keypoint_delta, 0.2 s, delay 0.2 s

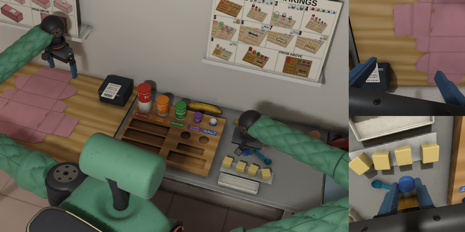R 282 1270 1007, 6 98 19, -95 0 30, 30. L -446 1115 1298, 0 100 0, -85 0 52, 110. Camera 1359, 0 73 68, 100 -1 0

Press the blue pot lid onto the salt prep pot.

R453502582472500511527500493 L500500500499500500499500500
